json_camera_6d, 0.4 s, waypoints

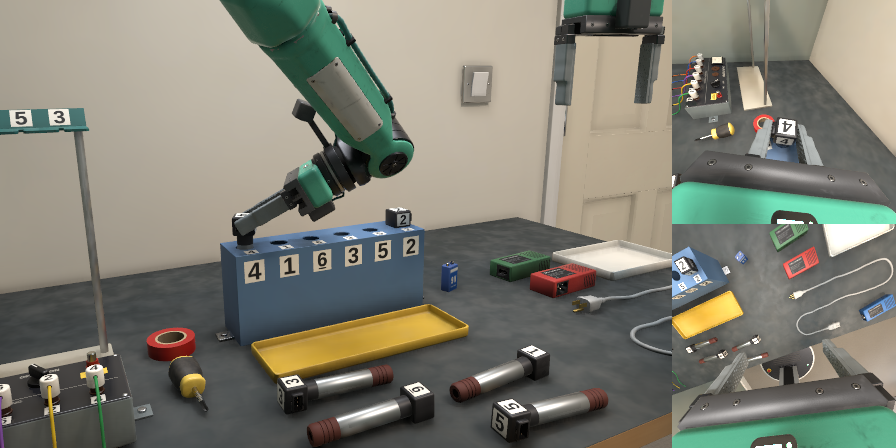R 344 -165 716, 1 97 24, 97 -7 25, 110. L -120 -4 762, -87 50 8, -4 -23 97, 34. Camera 344, -1 -97 -24
{"right": {"position": [0.344, -0.165, 0.716], "rotation": [-0.257, -0.228, 0.939, 0.966, -0.074, 0.247], "gripper": 0.110}, "left": {"position": [-0.120, -0.004, 0.762], "rotation": [-0.500, -0.838, -0.217, -0.042, -0.227, 0.973], "gripper": 0.034}}

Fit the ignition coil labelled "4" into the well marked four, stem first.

{"right": {"position": [0.344, -0.166, 0.716], "rotation": [-0.257, -0.229, 0.939, 0.966, -0.073, 0.247], "gripper": 0.110}, "left": {"position": [-0.120, 0.015, 0.767], "rotation": [-0.504, -0.834, -0.224, -0.041, -0.236, 0.971], "gripper": 0.000}}
